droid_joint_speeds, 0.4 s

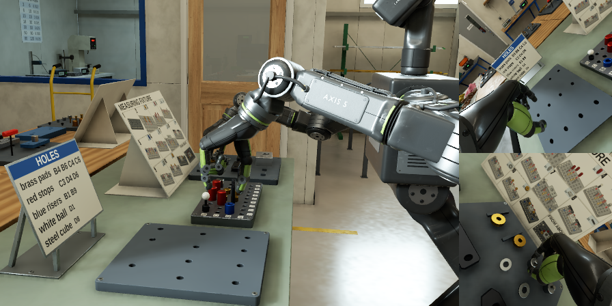R joints 48 49 -26 71 69 -72 -25, 587 -404 18, 1 -1 -100, 90 44 1, 6, tips 15 32 124, 16 62 125, 7 44 68, -10 40 60, -21 40 54. L joints 84 89 -67 117 85 -70 20, 423 384 156, 0 0 -100, -99 17 0, 28, tips 15 -17 124, 15 -77 125, 6 -43 75, -10 -40 66, -22 -39 60. Torso joints 409. Base. Camera 296 1172 399, 14 -96 -22, -99 -15 2

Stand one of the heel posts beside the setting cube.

[0.04, 0.01, 0.00, 0.02, 0.00, -0.04, 0.02, 1.00, 0.000, 0.000, 0.000, 0.000, 0.000, 0.000, 0.000, 0.000, -0.008, -0.001, 0.003, -0.007, -0.001, 0.003, -0.006, 0.00, 0.00, 0.00, 0.00, 0.00, 0.00, 0.00, 0.71, 0.000, 0.000, 0.000, 0.000, 0.000, 0.000, 0.000, 0.000, 0.000, 0.000, 0.000, 0.000, 0.000, 0.000, 0.000, 0.000, 0.000, 0.000, 0.000]
